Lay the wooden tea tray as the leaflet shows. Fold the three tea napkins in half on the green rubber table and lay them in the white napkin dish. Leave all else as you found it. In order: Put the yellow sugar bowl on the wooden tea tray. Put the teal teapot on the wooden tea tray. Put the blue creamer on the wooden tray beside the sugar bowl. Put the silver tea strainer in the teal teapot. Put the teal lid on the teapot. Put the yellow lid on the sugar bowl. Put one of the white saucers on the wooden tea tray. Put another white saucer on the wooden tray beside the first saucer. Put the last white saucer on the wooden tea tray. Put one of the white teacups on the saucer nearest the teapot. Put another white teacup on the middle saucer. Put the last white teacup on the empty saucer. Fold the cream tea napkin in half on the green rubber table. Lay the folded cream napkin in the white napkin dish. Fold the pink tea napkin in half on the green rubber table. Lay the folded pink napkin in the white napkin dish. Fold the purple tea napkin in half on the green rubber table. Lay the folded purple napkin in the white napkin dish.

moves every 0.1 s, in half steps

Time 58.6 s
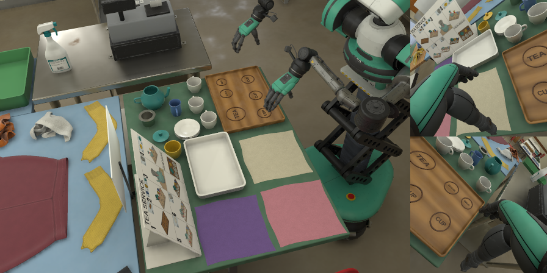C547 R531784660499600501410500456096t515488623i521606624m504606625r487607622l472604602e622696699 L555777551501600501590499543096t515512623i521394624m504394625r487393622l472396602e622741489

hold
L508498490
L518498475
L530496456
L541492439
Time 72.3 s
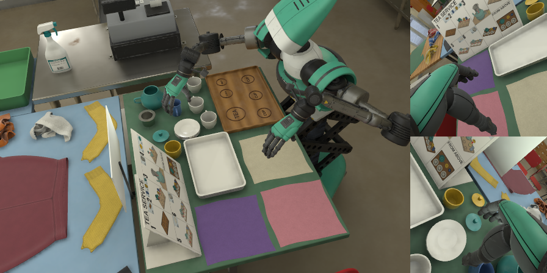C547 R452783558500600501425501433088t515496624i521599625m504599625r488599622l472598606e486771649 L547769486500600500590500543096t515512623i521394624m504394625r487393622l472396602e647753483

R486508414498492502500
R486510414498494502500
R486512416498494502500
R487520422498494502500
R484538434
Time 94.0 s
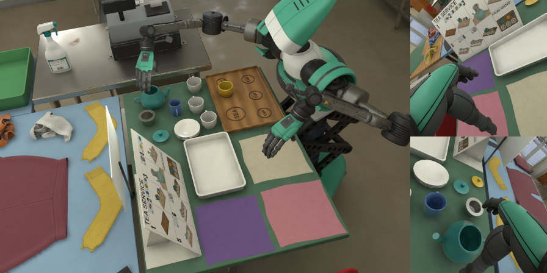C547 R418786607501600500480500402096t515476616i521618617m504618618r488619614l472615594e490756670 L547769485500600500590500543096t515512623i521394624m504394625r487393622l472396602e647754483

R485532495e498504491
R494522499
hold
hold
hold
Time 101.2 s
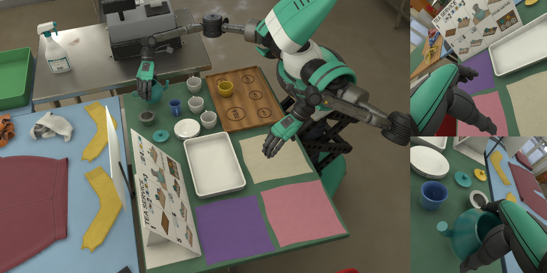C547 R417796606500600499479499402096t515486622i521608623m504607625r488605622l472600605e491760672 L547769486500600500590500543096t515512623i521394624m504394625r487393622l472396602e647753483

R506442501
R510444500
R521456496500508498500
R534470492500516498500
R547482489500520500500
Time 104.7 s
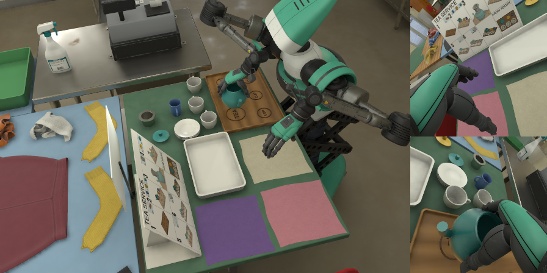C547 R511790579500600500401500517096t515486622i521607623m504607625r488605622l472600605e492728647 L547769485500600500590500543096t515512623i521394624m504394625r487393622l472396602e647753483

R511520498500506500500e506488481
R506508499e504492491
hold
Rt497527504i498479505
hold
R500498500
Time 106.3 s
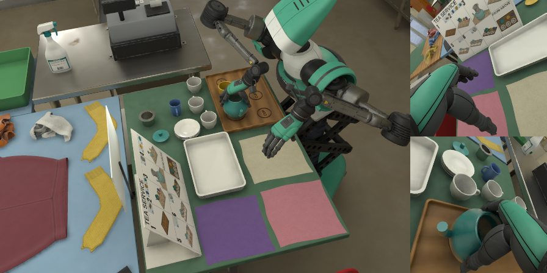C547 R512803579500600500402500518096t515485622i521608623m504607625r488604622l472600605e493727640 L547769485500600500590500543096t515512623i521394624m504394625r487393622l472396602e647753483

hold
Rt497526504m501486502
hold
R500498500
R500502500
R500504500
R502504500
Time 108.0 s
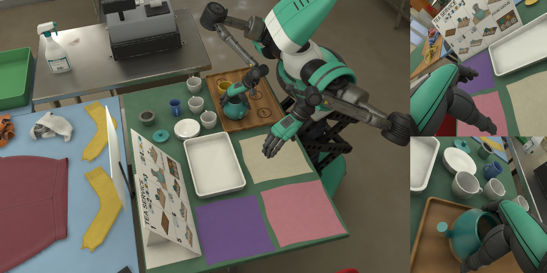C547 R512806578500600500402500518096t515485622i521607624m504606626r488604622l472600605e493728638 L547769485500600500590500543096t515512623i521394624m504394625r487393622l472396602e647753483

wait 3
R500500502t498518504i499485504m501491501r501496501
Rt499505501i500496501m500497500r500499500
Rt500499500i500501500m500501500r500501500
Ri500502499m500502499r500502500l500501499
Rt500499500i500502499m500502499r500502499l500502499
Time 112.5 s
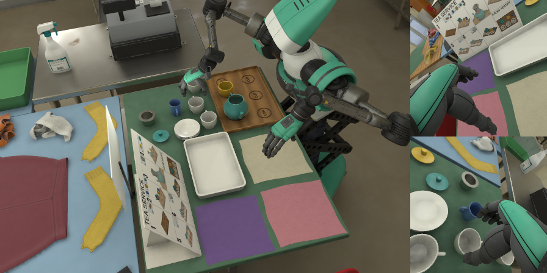C547 R465788585501600501401501511075t515500624i521591625m504591625r488591622l472593608e495732667 L547769486500600500590500543096t515512623i521394624m504394625r487393622l472396602e647753483

R433510507t500506500i500497500m500499500
R444516505t500501500i500499500
R452522505t500504500i500498500m500499500
R455524503t501500500i500501500m500501500
R455524503t500501500m500501500
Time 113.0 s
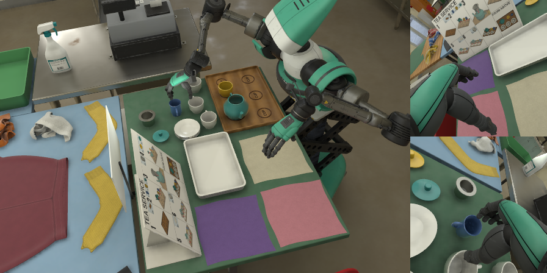C547 R450794587501600501401500511071t515504625i521589625m504590625r488591622l472593608e493735667 L547769486500600500590500543096t515512623i521394624m504394625r487393622l472396602e647753483

R456524504t500499500
R465520503
R477514502
R487506502
hold
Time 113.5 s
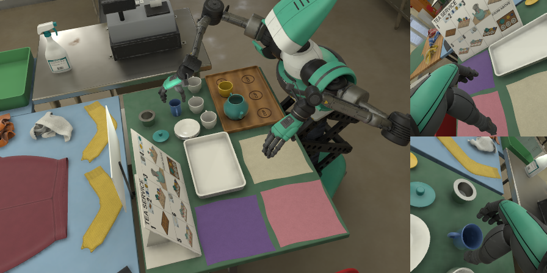C547 R443798587500600501401500511072t515503625i521590625m504591625r488591622l472593608e492738666 L547769486500600500590500543096t515512623i521394624m504394625r487393622l472396602e647753483

hold
hold
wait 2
R502504500498500500500
R502508498
R500510498e500500500
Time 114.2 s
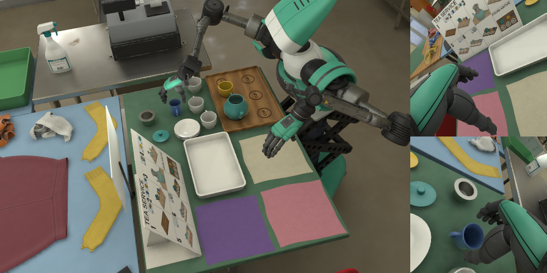C547 R443799587500600500401500511072t515503625i521590625m504591625r488591622l472593608e492738666 L547769486500600500590500543096t515512623i521394624m504394625r487393622l472396602e647753483

R500512498e500496498
R500510500500498500500
R500510500
R500512500
R500510498
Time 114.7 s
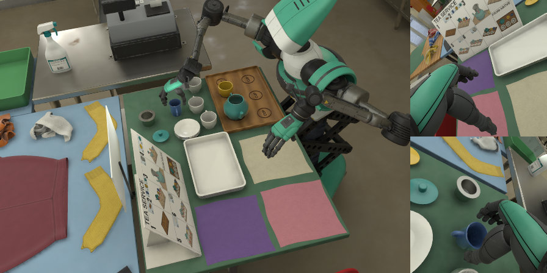C547 R443802587500600500401500510072t515503625i521590625m504591625r488591622l472593608e492739666 L547769486500600500590500543096t515512623i521394624m504394625r487393622l472396602e647753483

R500510500
R500510500
R500510500
R500510500
R502512500
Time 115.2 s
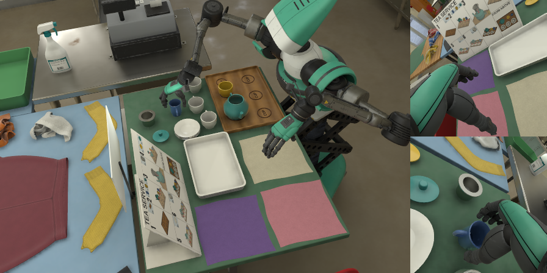C547 R443805587500600500401500510072t515503625i521590625m504591625r488591622l472593608e491740665 L547769486500600500590500543096t515512623i521394624m504394625r487393622l472396602e647753483

R502512500
R500510500
hold
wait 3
Rt500503500i500496500m500496500r500496500l500493501
Rt500504500i500495500m500495500r500495500l500492501
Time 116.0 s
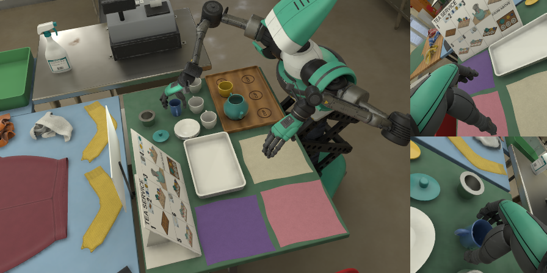C547 R443807587500600500401500510069t515504625i521588625m504589625r488589622l472589609e491741665 L547769486500600500590500543096t515512623i521394624m504394625r487393622l472396602e647753483

Rt500504500i500495500m500495500r500495500l500493501
Rt500504500i500495500m500495500r500495500l500494500
Rt500504500i500495500m500495500r500495500l500494500
Rt500504500i500495500m500495500r500495500
Rt500504500i500495500m500495500r500495500l500495500
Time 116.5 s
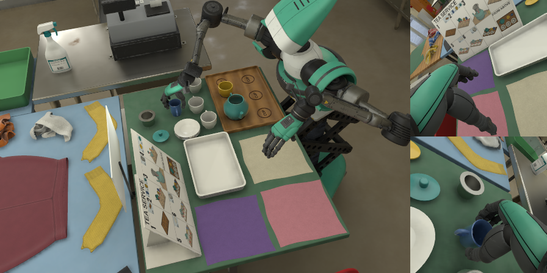C547 R443807587500600500401500510056t515510625i521580625m504581625r488582622l472579609e491741665 L547769486500600500590500543096t515512623i521394624m504394625r487393622l472396602e647753483

Rt500504500i500495500m500495500r500495500l500494500
Rt500504500i500495500m500495500r500495500
Rt500504500i500495500m500495500r500495500l500495500
Rt500505500i500495500m500495500r500495500l500495500
Rt500505500i500495500m501500500r500495500l500495500
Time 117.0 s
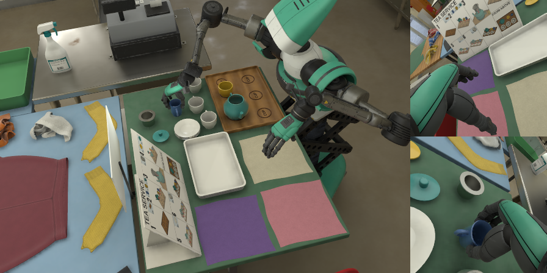C547 R443807587500600500401500510045t515514625i521573625m504576626r488574622l472571609e491741665 L547769486500600500590500543096t515512623i521394624m504394625r487393622l472396602e647753483

Rt499500500i500495500m500501500r500495500l500495500
Rt500506499i500498499m500498499r500496500l501501500
Rt501513498i500495499m500496499
Rt502520497i500492498m500494499
Rl500501500
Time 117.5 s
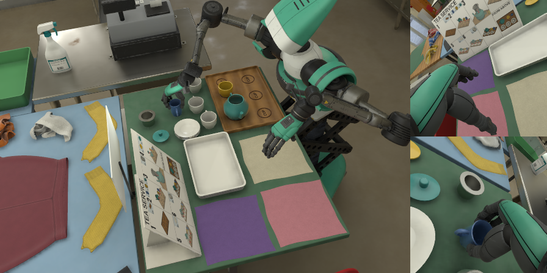C547 R443807587500600500401500510043t515516624i521573625m504576625r488570622l473571609e491741665 L547769486500600500590500543096t515512623i521394624m504394625r487393622l472396602e647753483

Rt501518497i500490498m500493499r500498500l500499500
Rm500492498r500497499
hold
Ri499490498
hold
hold
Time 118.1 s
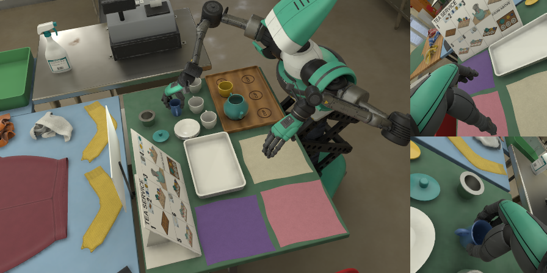C547 R443807587500600500401500510042t516517624i521572625m504575625r488569621l473570609e491741665 L547769486500600500590500543096t515512623i521394624m504394625r487393622l472396602e647753483

R500488500
R500476500
R500464500
R502454502
R505450505500492502500e511480514
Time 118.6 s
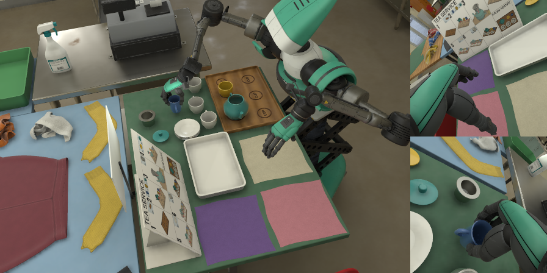C547 R443800587500600500401500510042t516517624i521572625m504575625r488569621l473570609e492739666 L547769485500600500590500543096t515512623i521394624m504394625r487393622l472396602e647753483

R507450507500482502500
R510452510500472500500
R514456513500466500500t499518497r500499500
R517466516500466500500
R517476518500466500500
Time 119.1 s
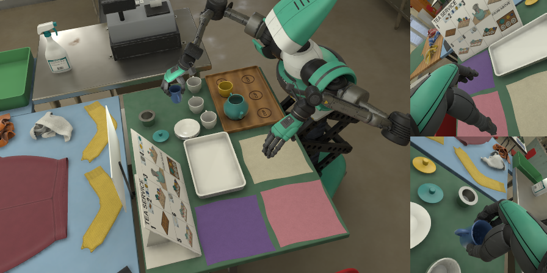C547 R446788590499600500401499485042t515517624i521572625m504575625r487569621l473570609e496737676 L547769486500600500590500543096t515512623i521394624m504394625r487393622l472396602e647753483

R519486520500464500500
R520492522500464500500
R520496522500464500500
R520496522500466498500
R522498523498466498500e525516538
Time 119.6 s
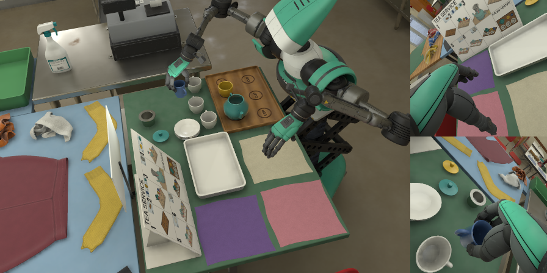C547 R451786596500600500412500453042t515517624i521572625m504575625r487569621l473570609e502743688 L547769486500600500590500543096t515512623i521394624m504394625r487393622l472396602e647753483

R520496522498464500500
R520496522500464500500
R520496522500466500500
R520496522500466500500
R520496522500464500500
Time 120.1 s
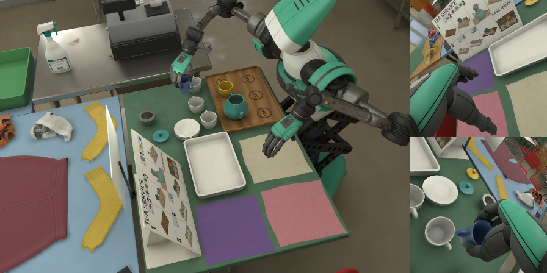C547 R457786602499600500432499427042t515517624i521572625m504575625r487569621l473570609e509748696 L547769486500600500590500543096t515512623i521394624m504394625r487393622l472396602e647753483

R520496520500464500500
R520496522500466500500
R520496522500466500500
R522496523500464498500
R522498523500464498500
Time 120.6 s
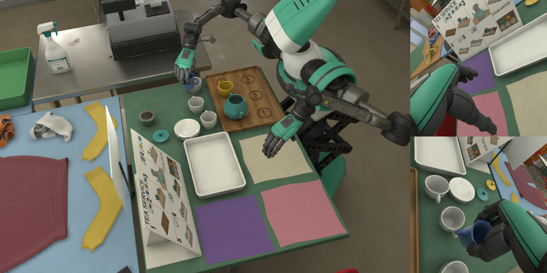C547 R463785608500600500460500408042t515517624i521572625m504575625r487569621l473570609e513752701 L547769486500600500590500543096t515512623i521394624m504394625r487393622l472396602e647753483

R522500521500464500500
R522500521500466500500
R522500523500466500500
R522500523500464500500
R522500521500464500500
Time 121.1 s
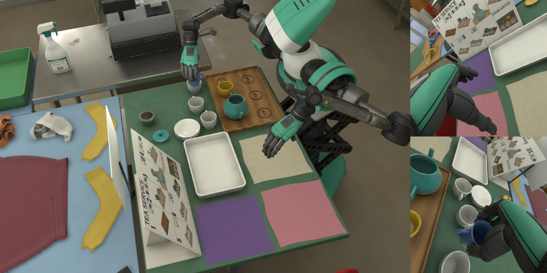C547 R468785613499600500489500401042t515517624i521572625m504575625r487569621l473570609e516755704 L547769486500600500590500543096t515512623i521394624m504394625r487393622l472396602e647753483

R522500521500466500500
R522498521500466498500
R522498523500464498500
R524500521500464500500
R522500521500464500500
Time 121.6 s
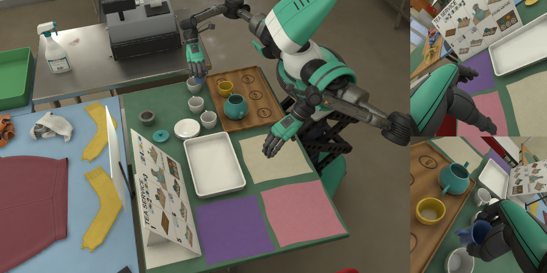C547 R475785619499600500526500404042t515517624i521572625m504575625r487569621l473570609e517756704 L547769486500600500590500543096t515512623i521394624m504394625r487393622l472396602e647753483

R522500521500464500500
R522500521500466500500
R524500521500466498500
R524500523500464498500
R524500523500464500500
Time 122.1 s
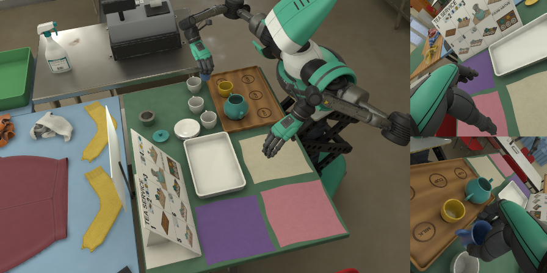C547 R482786625500600499557500418042t515517624i521572625m504575625r487569621l473570609e517756704 L547769486500600500590500543096t515512623i521394624m504394625r487393622l472396602e647753483

R524502523500466500500
R526504523502466500500
R528504524502464500500
R530504526500464498500
R530504526500466498500
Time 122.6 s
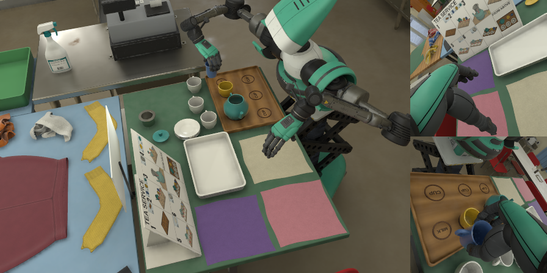C547 R489787632500600500581500442042t515517624i521572625m504575625r487569621l473570609e518757705 L547769485500600500590500543096t515512623i521394624m504394625r487393622l472396602e647753483

R528504526500466500500
R528504526500466500500
R528504524500468500500
R518502514500480500500
hold
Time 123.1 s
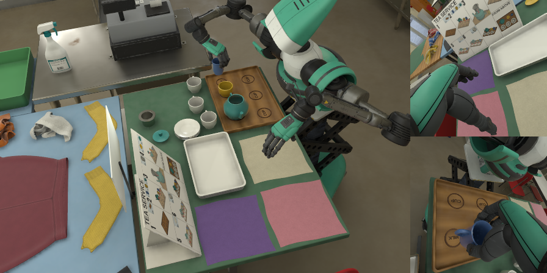C547 R495788638499600499594500466042t515517624i521572625m504575625r487569621l473570609e520758706 L547769486500600500590500543096t515512623i521394624m504394625r487393622l472396602e647753483

hold
hold
R511504508500486498500
R519512516500472500500
R514524513500474500500
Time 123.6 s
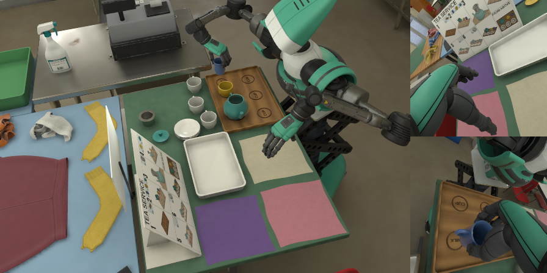C547 R498790640500600500597500477042t515517624i521572625m504575625r487569621l473570609e520758706 L547769486500600500590500543096t515512623i521394624m504394625r487393622l472396602e647753483

R507534507500482500500
R502540502500486500500
R502540500500486500500
R502532500500488500500
R500522500500492500500
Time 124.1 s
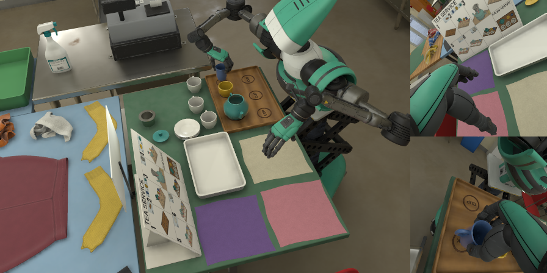C547 R499800641500600500600500491042t515517624i521572625m504575625r487569621l473570609e520759706 L547769486500600500590500543096t515512623i521394624m504394625r487393622l472396602e647753483

R500512500
hold
hold
hold
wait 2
R500502500
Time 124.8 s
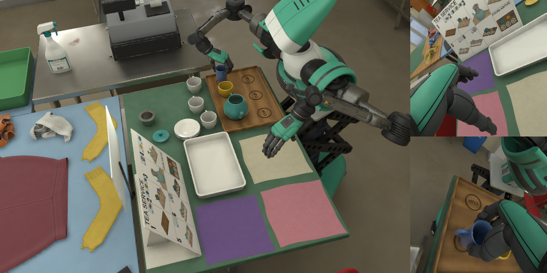C547 R498801641500600500600500493042t515517624i521572625m504575625r487569621l473570609e519759706 L547769486500600500590500543096t515512623i521394624m504394625r487393622l472396602e647753483

R500506500i498491498m502492498r501497499
R500508500
R498508500
R498508502
R500508502m500493499r500499500
